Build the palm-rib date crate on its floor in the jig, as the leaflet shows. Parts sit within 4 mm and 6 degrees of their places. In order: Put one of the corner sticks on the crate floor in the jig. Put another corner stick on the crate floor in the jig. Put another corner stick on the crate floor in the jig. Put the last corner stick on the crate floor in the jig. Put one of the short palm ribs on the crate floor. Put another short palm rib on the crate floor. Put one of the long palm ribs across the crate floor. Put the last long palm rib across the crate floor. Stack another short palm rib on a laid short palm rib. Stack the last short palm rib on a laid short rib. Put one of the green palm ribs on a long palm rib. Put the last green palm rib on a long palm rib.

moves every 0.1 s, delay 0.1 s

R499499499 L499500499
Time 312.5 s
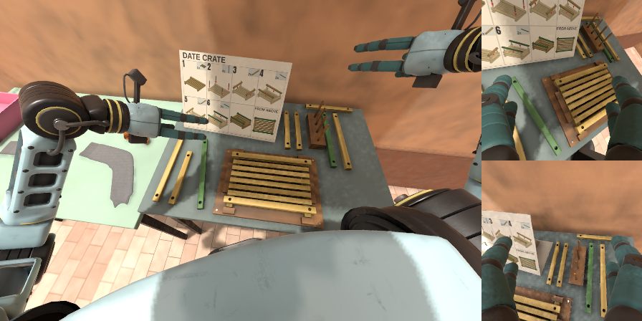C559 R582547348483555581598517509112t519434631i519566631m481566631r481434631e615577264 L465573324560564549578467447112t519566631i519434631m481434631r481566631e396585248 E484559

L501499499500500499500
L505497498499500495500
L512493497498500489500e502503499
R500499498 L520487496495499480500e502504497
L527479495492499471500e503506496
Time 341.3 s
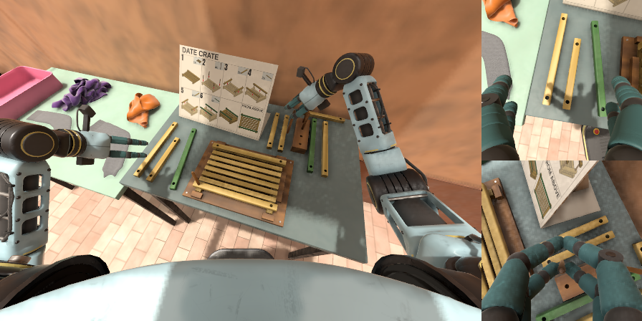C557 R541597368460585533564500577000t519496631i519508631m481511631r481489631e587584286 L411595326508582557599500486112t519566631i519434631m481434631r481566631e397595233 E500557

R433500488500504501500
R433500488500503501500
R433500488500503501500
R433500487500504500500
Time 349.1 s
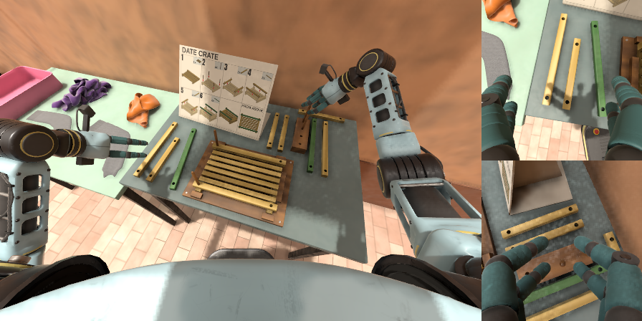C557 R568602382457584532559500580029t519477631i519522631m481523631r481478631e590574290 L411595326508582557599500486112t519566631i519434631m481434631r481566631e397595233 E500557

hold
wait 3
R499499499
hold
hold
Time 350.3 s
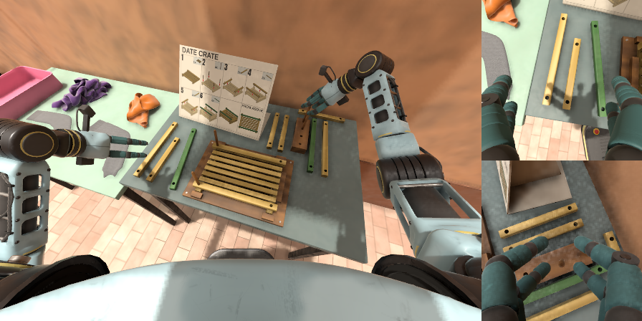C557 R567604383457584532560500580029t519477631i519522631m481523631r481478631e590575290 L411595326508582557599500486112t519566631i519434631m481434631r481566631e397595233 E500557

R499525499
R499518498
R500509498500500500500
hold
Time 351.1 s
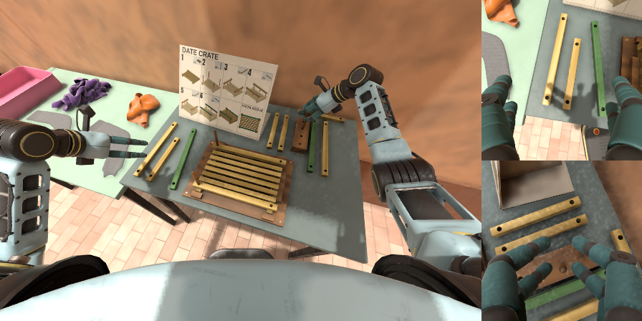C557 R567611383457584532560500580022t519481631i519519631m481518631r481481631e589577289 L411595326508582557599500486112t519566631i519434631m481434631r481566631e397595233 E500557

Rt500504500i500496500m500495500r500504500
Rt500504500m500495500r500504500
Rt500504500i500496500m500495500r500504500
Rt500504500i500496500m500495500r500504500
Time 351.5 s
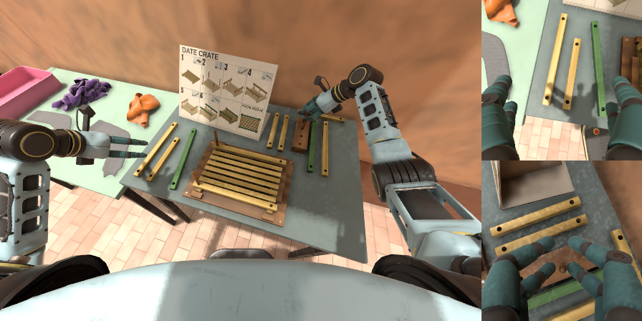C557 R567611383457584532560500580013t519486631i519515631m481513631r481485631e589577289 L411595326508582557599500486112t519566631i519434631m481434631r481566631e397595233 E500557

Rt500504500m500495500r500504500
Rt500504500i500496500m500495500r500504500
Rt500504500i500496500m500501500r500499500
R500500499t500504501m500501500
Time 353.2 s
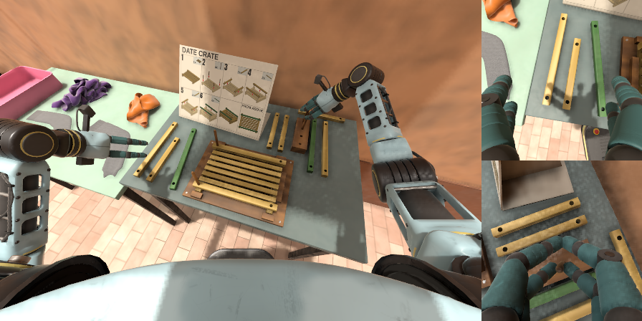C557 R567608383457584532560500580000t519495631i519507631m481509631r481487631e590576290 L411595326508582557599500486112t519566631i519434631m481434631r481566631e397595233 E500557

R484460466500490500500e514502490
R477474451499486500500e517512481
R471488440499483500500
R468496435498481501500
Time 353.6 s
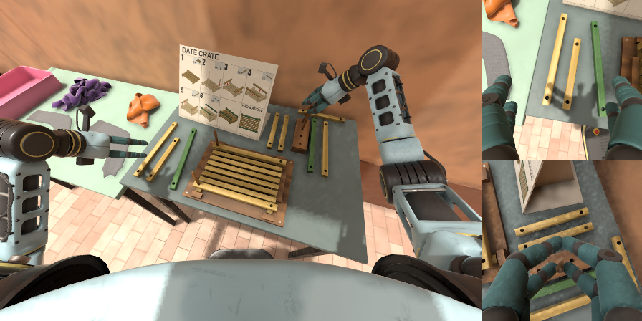C557 R562596372454584528551499586000t519495631i519507631m481509631r481487631e595579285 L411595326508582557599500486112t519566631i519434631m481434631r481566631e397595233 E500557

R467499433498480501500
R467499434498480501500
R470499439498481501500e511511478
R475499448498484501500e514503482
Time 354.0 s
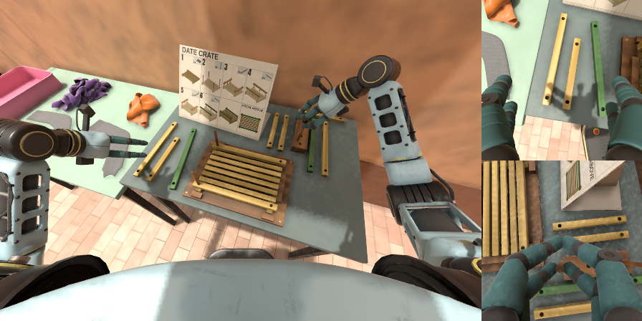C557 R551595351450585518532499595000t519495631i519507631m481509631r481487631e599585276 L411595326508582557599500486112t519566631i519434631m481434631r481566631e397595234 E500557

R482500462498488501500e513498487
Re507498493
R496500490
hold
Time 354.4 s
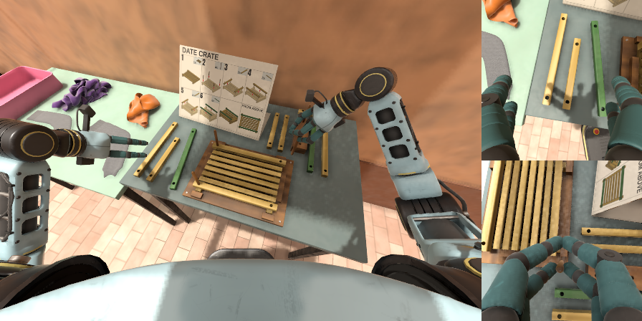C557 R546595340448585511521501598000t519495631i519507631m481509631r481487631e602585272 L411595326508582557599500486112t519566631i519434631m481434631r481566631e397595234 E500557

hold
hold
R500498499 L500497499
R500492499e500492501 L500492499e499493501
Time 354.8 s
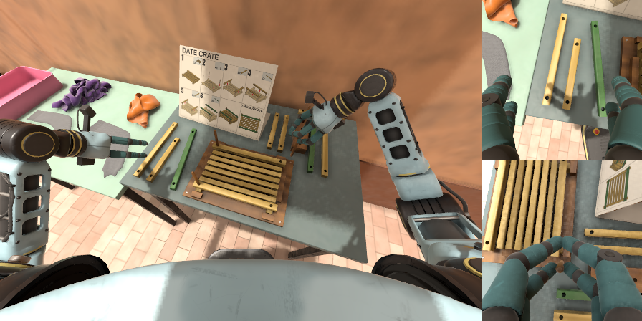C557 R545595339447584509520501598000t519495631i519507631m481509631r481487631e602585272 L411596326508582557599500486112t519566631i519434631m481434631r481566631e397595233 E500557

R500483499e500484501 L500483499e499484501
R500474499e500476501 L500474499e499476502
R500468498e499472502 L501468498e499472503
R500467498e499471502 L501467498e499471503
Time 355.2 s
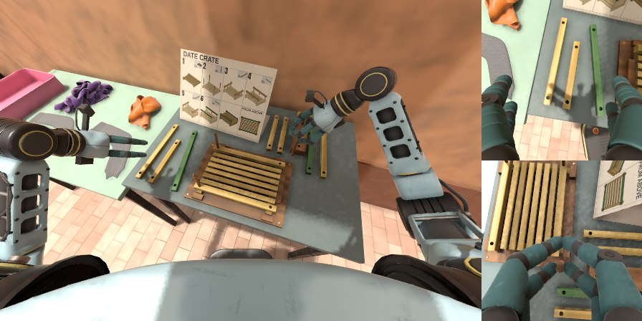C557 R545594339447584509520501598000t519495631i519507631m481509631r481487631e602585273 L411594326508582557599500486112t519566631i519434631m481434631r481566631e397594234 E500557

R500468499e499471502 L501468499e499471503
R500471499e500471501 L500470499e499471502
R500473499e500472501 L500472499e500472501
R501473499e500472500 L500473499e500473500
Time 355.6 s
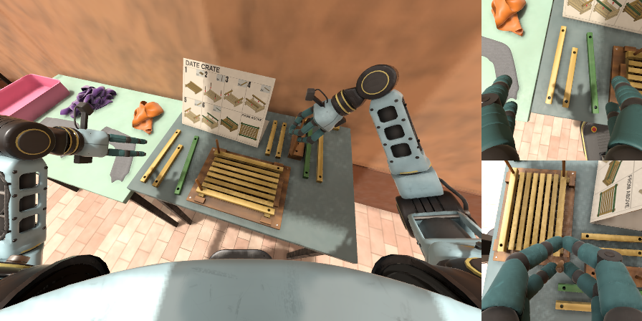C557 R545593339447584509520501598000t519495631i519507631m481509631r481487631e602585273 L411594326508582557599500486112t519566631i519434631m481434631r481566631e397594234 E500557

R501474499e500473500 L500475499e501473499
R501479499e500476498 L500480499e502475496
hold
hold
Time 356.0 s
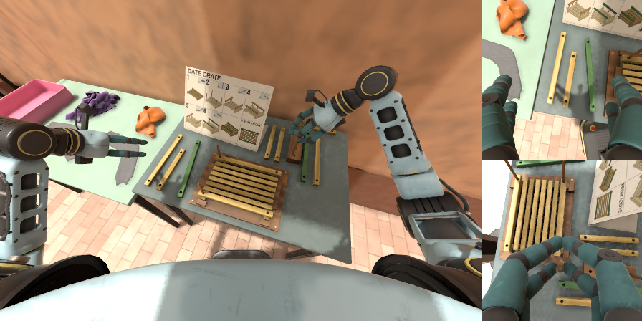C557 R545595339447584509520501598000t519495631i519507631m481509631r481487631e602585273 L411595326508582557599500486112t519566631i519434631m481434631r481566631e397595233 E500557

hold
hold
R494505488500497500500
R489512477500494500500
R482521463500490500500
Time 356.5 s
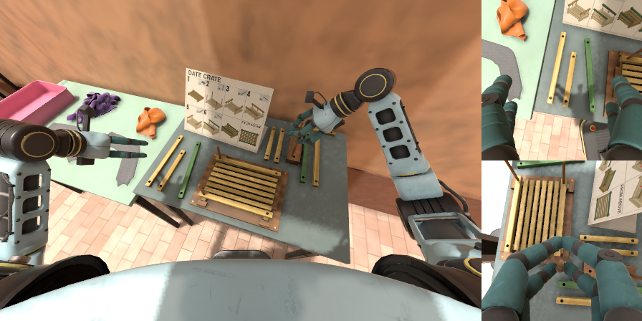C557 R545596338447584509519501598000t519495631i519507631m481509631r481487631e602586271 L411596326508582557599500486112t519566631i519434631m481434631r481566631e397595233 E500557

R478525455500487500500
R475529449499485500500
R474530447499485500500
R474531447499485500500
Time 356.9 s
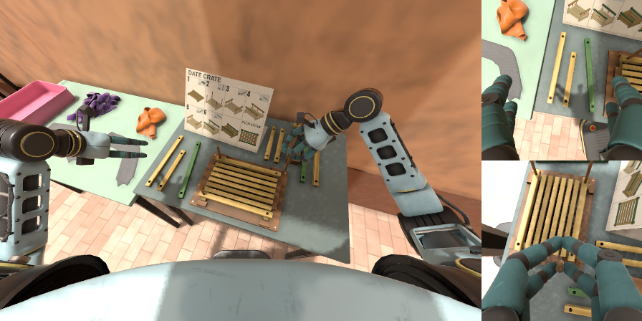C557 R538604324447585502505501600000t519495631i519507631m481509631r481487631e604590263 L411595326508582557599500486112t519566631i519434631m481434631r481566631e397595233 E500557

R474531447499485500500
R474530448499485500500
R475529450499485501500
R479524456499487501500
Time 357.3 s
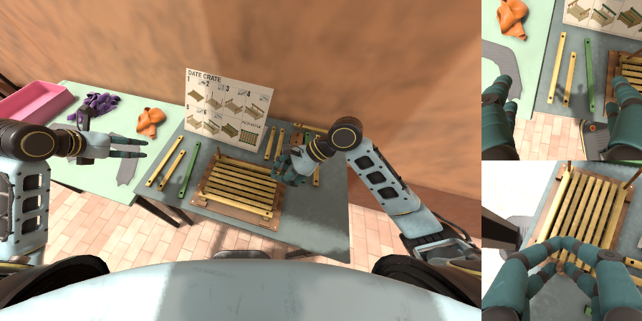C557 R529615307448585492489502599000t519495631i519507631m481509631r481487631e604594255 L411595326508582557599500486112t519566631i519434631m481434631r481566631e397595234 E500557

R484519465499490501500
R490512478499493500500
hold
hold
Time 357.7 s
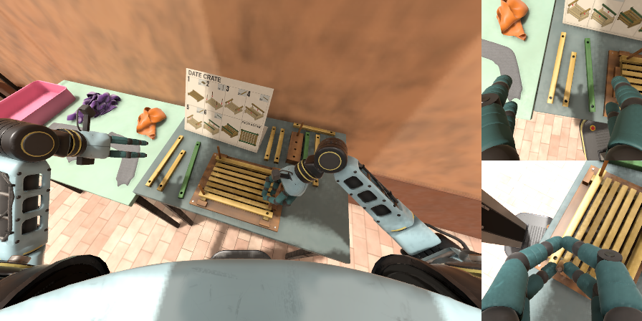C557 R524621296448585486478502597000t519495631i519507631m481509631r481487631e604595251 L411595326508582557599500486112t519566631i519434631m481434631r481566631e397595234 E500557

hold
hold
R500502493501500500500
R500504488502500501500
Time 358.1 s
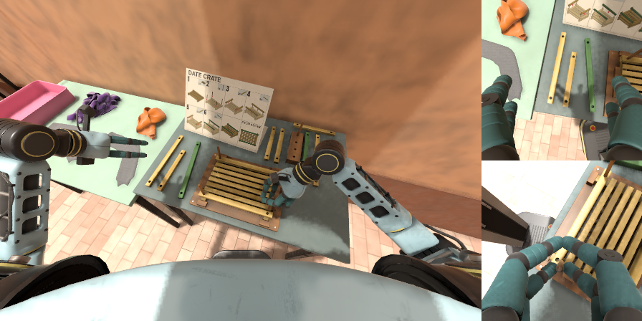C557 R524621296449585485477503597000t519495631i519507631m481509631r481487631e604595251 L411595326508582557599500486112t519566631i519434631m481434631r481566631e397595234 E500557

R500508487
R500511491
R500515496501500500500
R500518498
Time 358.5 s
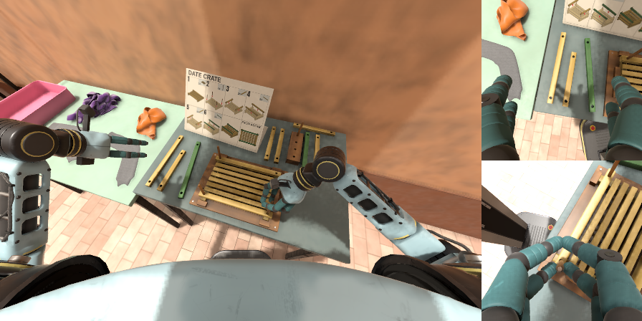C557 R523624293448584487477501597000t519495631i519507631m481509631r481487631e605595248 L411595326508582557599500486112t519566631i519434631m481434631r481566631e397595234 E500557

R500521499
R500523499
R501518499
hold
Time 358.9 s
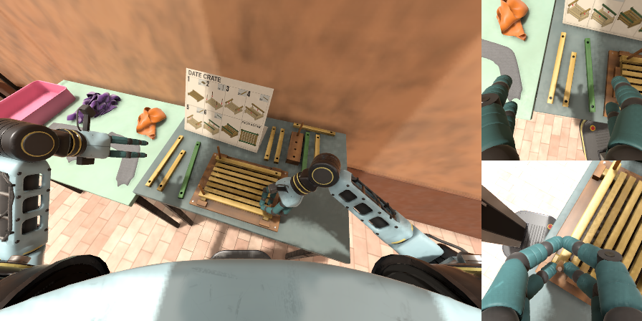C557 R523631293448584487477501597000t519495631i519507631m481509631r481487631e605595245 L411595326508582557599500486112t519566631i519434631m481434631r481566631e397595234 E500557

hold
hold
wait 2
Rt500500499i500497498m500496498r500505498
Rt500490501i500507500m500506500r500497500
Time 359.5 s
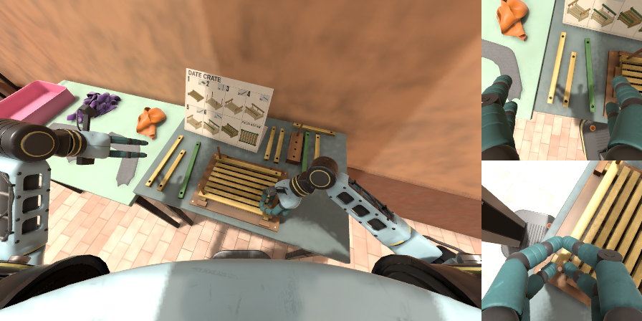C557 R524633293448585487477501597000t519495631i519507631m481509631r481487631e605595245 L411595326508582557599500486112t519566631i519434631m481434631r481566631e397595234 E500557

Rt500483500i500515500m500513500r500491500
Ri500515501m500514500r500490501
Rt500491500m500510500
Rm500504500r500496500
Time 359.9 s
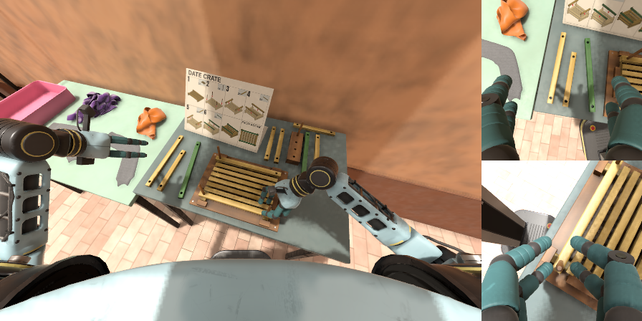C557 R524632293448585487477500597026t519479631i519521631m481522631r481479631e605595245 L411595326508582557599500486112t519566631i519434631m481434631r481566631e397595234 E500557

Rr500499500
R500498499
R500489499
R500480499
R501481499
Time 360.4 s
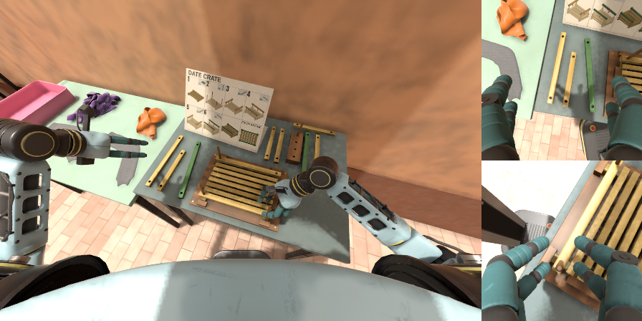C557 R523631293448585487477500597028t519478631i519522631m481522631r481478631e605595246 L411595326508582557599500486112t519566631i519434631m481434631r481566631e397595234 E500557

hold
hold
hold
hold
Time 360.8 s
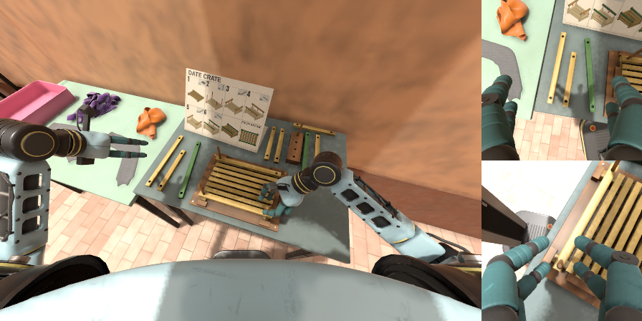C557 R524627293448585487477500597028t519478631i519522631m481522631r481478631e606595247 L411595326508582557599500486112t519566631i519434631m481434631r481566631e397595234 E500557

R502488503500502500500
R505478509500505500500
R511478521500511500500e500498506
R518487533500517500500e500499503
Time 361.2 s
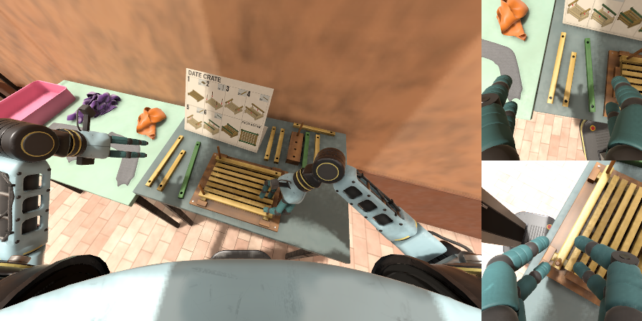C557 R525622295448585490482500598028t519478631i519522631m481522631r481478631e606594248 L411595326508582557599500486112t519566631i519434631m481434631r481566631e397595234 E500557

R522495542500522500500
R524499546500524500500
R525500547501524500500 L501499499
R525500547501524500500
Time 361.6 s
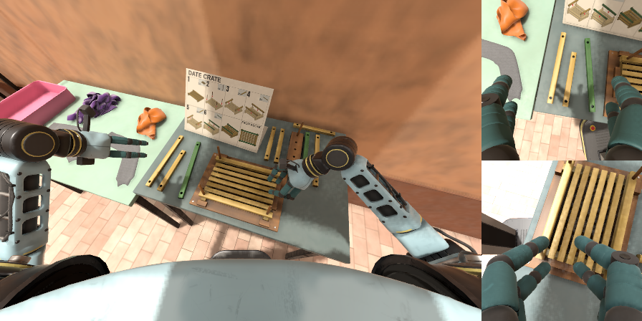C557 R532621310447585502506501600028t519478631i519523631m481522631r481478631e605594249 L411596326508582557599500486112t519566631i519434631m481434631r481566631e397595234 E500557

R525500547501525500500
R525499547501525500500
R524500547501525500500
R524500548501525499500
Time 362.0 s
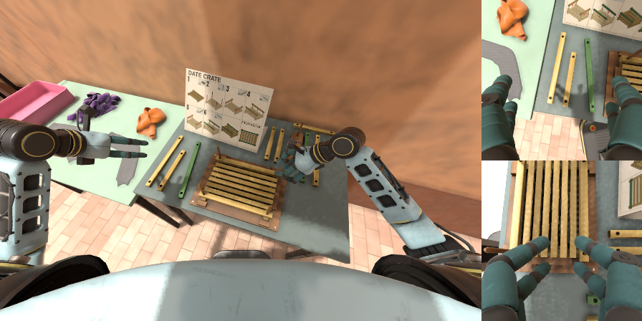C557 R540621326449584517533501595029t519478631i519523631m481522631r481478631e604594252 L411595326508582557599500486112t519566631i519434631m481434631r481566631e397595234 E500557

R524500548501525499500
R524499548501525499500
R524499547501525500500
R524499547501525500500
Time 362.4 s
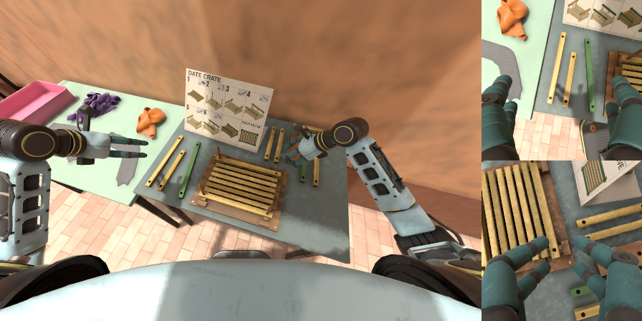C557 R547621342456585530557501582029t519478631i519523631m481522631r481478631e601595258 L411595326508582557599500486112t519566631i519434631m481434631r481566631e397595233 E500557

R524500547501525499500
R524500548501525499500
R524501548501525499500
R524501548501525499500
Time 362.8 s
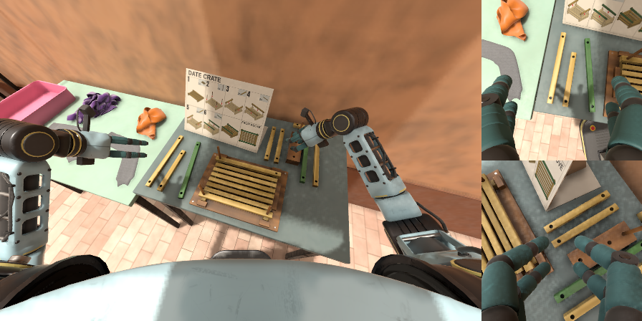C557 R555621358465585540577501564029t519478631i519523631m481522631r481478631e597595265 L411595326508582557599500486112t519566631i519434631m481434631r481566631e397595233 E500557

R523502547501525499500
R523504547502525499500
R523506547502525499500
R523507547501525499500
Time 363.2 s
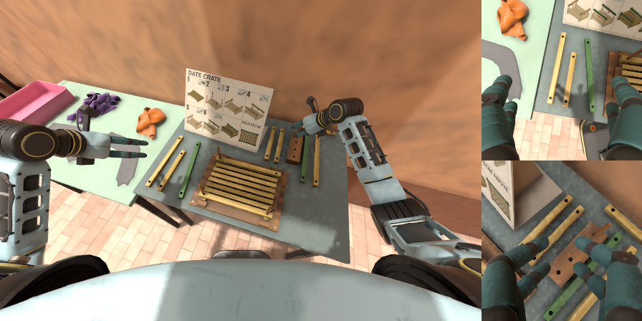C557 R563623374478585548592501540029t519478631i519523631m481522631r481478631e591593274 L411595326508582557599500486112t519566631i519434631m481434631r481566631e397595233 E500557

R523508546501525499500
R522508545501524499500
R519507538501521499500
R515505530501516499500
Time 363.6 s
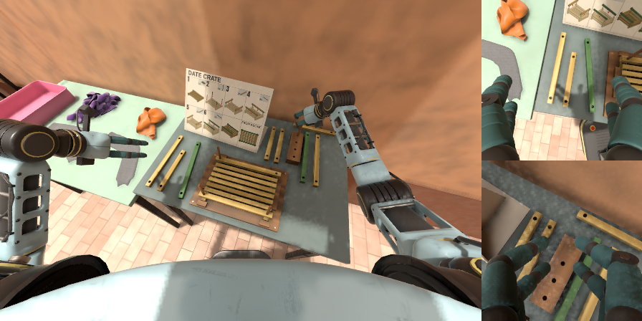C557 R570626389491585552599501515029t519478631i519523631m481522631r481478631e583588284 L411595326508582557599500486112t519566631i519434631m481434631r481566631e397595233 E500557

R509503518501510499500
hold
hold
R501499500501501499500
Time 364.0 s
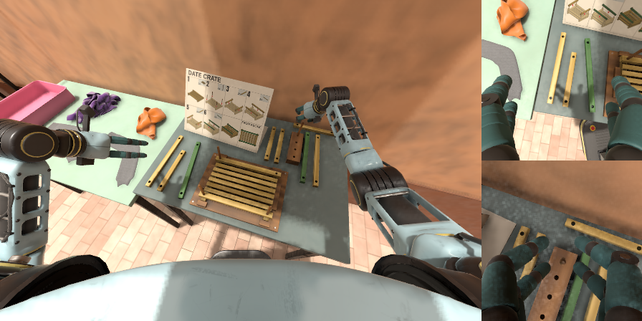C557 R573626394496585553600501507029t519478631i519523631m481522631r481478631e580585288 L411595326508582557599500486112t519566631i519434631m481434631r481566631e397595233 E500557

hold
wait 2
R500500498
R500501499
R501509501
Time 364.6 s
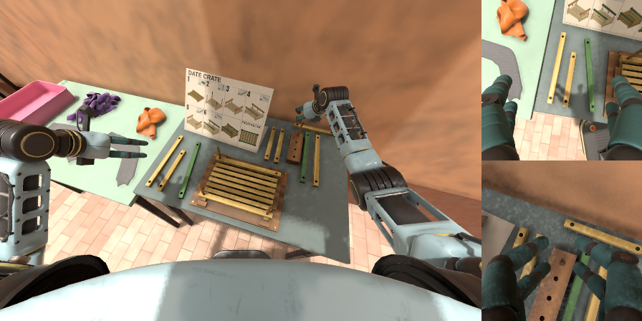C557 R573626394497584553600500506029t519478631i519523631m481522631r481478631e580585288 L411595326508582557599500486112t519566631i519434631m481434631r481566631e397595233 E500557

R501517503
R501524503
R500525501
R500517499
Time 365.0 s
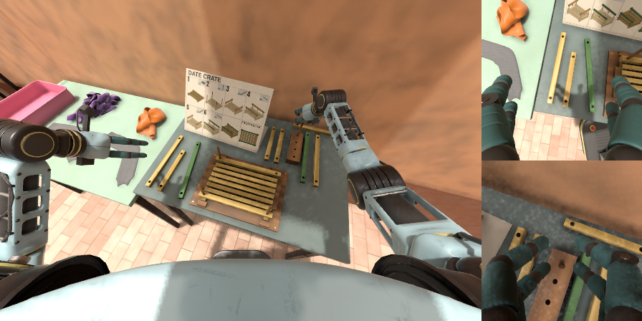C557 R573632395497585553600500506029t519478631i519523631m481522631r481478631e578585289 L411595326508582557599500486112t519566631i519434631m481434631r481566631e397595233 E500557

R500509498
hold
Rt500505500i500495500m500495500r500505500
hold
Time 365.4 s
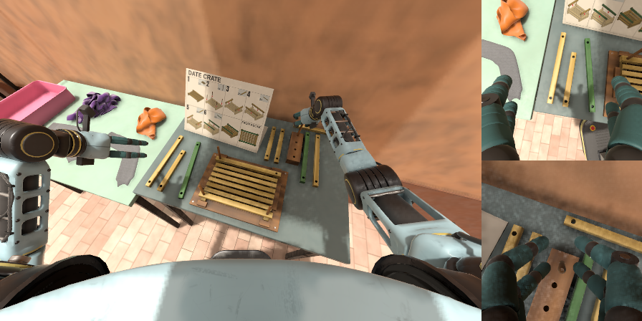C557 R573636395497584553600500506028t519478631i519523631m481522631r481478631e578585289 L411595326508582557599500486112t519566631i519434631m481434631r481566631e397595233 E500557

Rt500505500i500495500m500495500r500505500
Rt500505500i500495500m500495500r500505500
R501499499t500505500i500495500m500495500r500505500
Rt500505500i500495500m500495500r500505500
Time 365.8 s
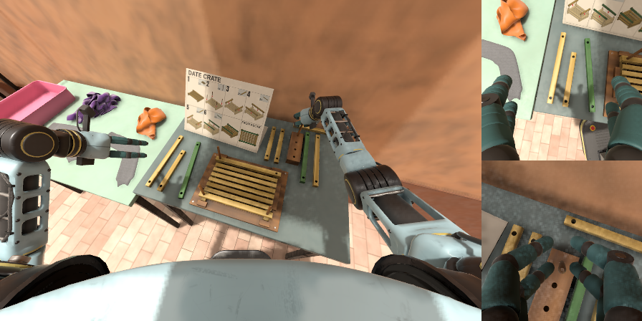C557 R573636395497584553600500506016t519485631i519516631m481516631r481484631e578585289 L411595326508582557599500486112t519566631i519434631m481434631r481566631e397595233 E500557

Rt500505500i500495500m500495500r500505500
Rt500505500i500495500m500495500r500505500
Rt500505500i500495500m500495500r500505500
Rt500505500i500495500m500501500r500500499
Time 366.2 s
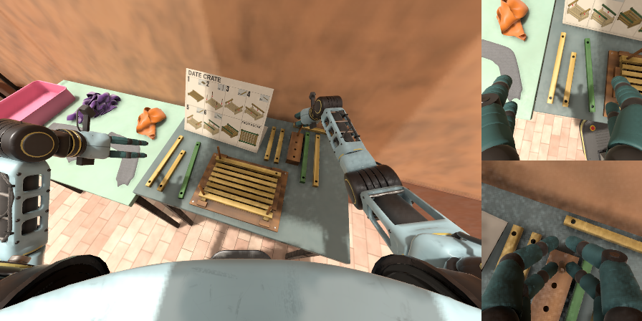C557 R573636395497584553600500506004t519491631i519511631m481512631r481488632e578585289 L411595326508582557599500486112t519566631i519434631m481434631r481566631e397595233 E500557

Rt500504500i500495500m500501500
Rt500501499i500497499m500495498r500505498
Rt500504497i500493496m500489496r500511496
Rt500505497i500491495m500487495r500512496
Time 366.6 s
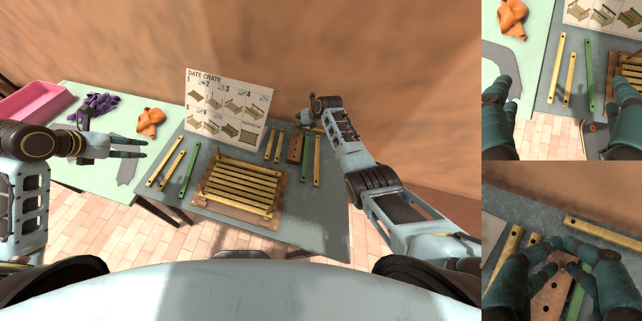C557 R573636395497584553600500506000t519494631i519507631m481512631r481489631e578585289 L411595326508582557599500486112t519566631i519434631m481434631r481566631e397595233 E500557

hold
Rr500511496
hold
R500492499
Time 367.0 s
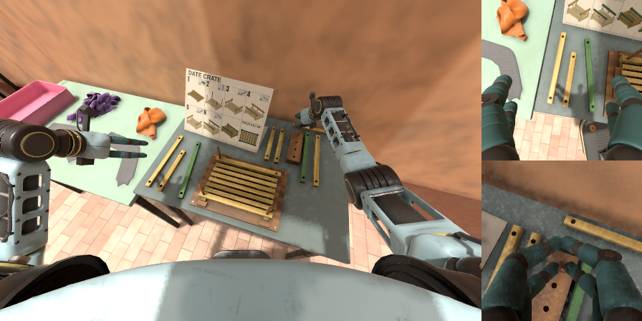C557 R573636395497584553600500506000t519494630i519506630m481511631r481490631e578585289 L411595326508582557599500486112t519566631i519434631m481434631r481566631e397595233 E500557

R500478499
R498464495
R494455486500499500500
R486460472500498500500e517512483
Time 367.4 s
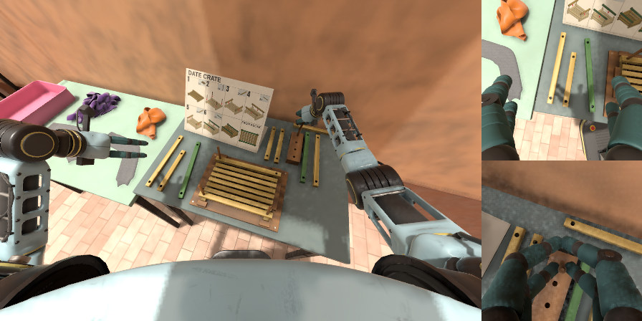C557 R573628394497584554600500506000t519494630i519506630m481511631r481490631e580585288 L411595326508582557599500486112t519566631i519434631m481434631r481566631e397595233 E500557

R478474458500496500500
R472489447500495500500
R468498441499495500500
R467501439499495500500
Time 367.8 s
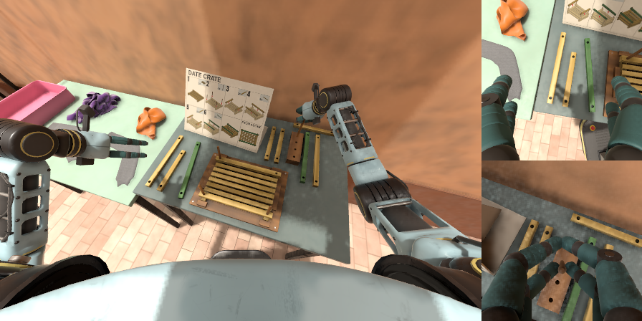C557 R566620382495584554600499510000t519494630i519506630m481511631r481490631e586593277 L411595326508582557599500486112t519566631i519434631m481434631r481566631e397595233 E500557

R466502439499495500500
R467502439499494500500
R467502439499494500500e508515464
R467502440499494500500e508512466
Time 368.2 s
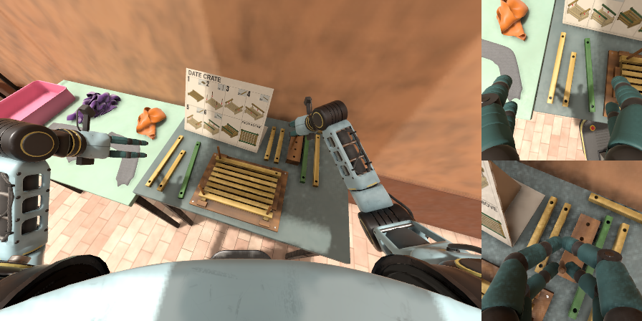C557 R555620362493584554599499515000t519494630i519506630m481511631r481490631e588600265 L411595326508582557599500486112t519566631i519434631m481434631r481566631e397595233 E500557

R468502441499495500500e506510467
R471502446499495500500e504508471
R475502454499496501500
R483502467
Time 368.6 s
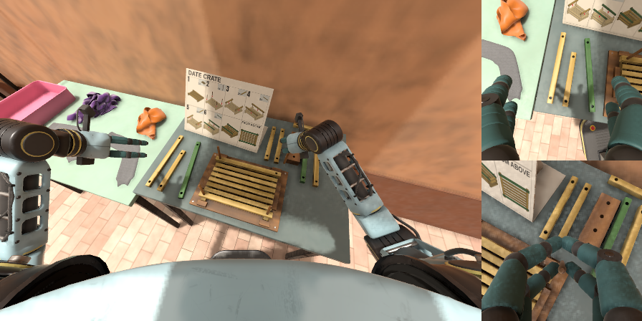C557 R545621344490584554598498521000t519494630i519506630m481511631r481490631e590603255 L411595326508582557599500486112t519566631i519434631m481434631r481566631e397595234 E500557

R490501481
R496501492499499500500
R499500497
hold
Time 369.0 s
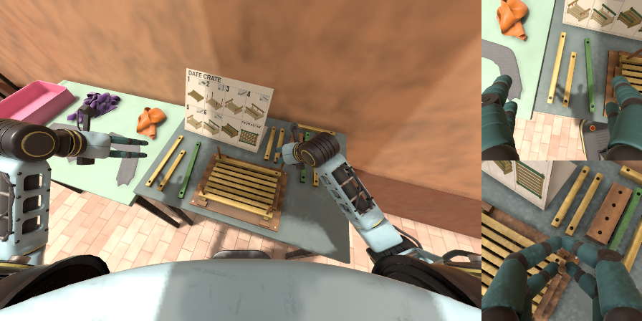C557 R542621338489584553597499523000t519494630i519506630m481511631r481490631e590604252 L411596326508582557599500486112t519566631i519434631m481434631r481566631e397595234 E500557

hold
hold
hold
R495502500
R490506501
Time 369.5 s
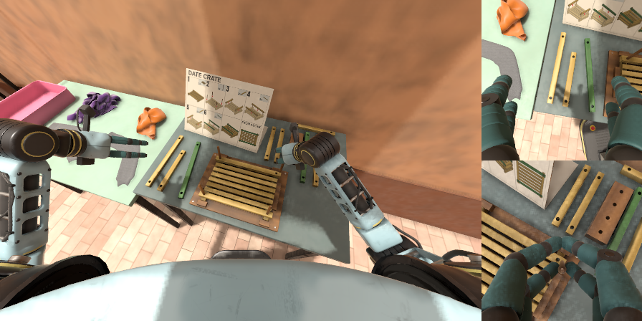C557 R541621338489584552597499523000t519494630i519506630m481511631r481490631e590604252 L411595326508582557599500486112t519566631i519434631m481434631r481566631e397595234 E500557

R490509501
R494512500
R498514499
R500517499
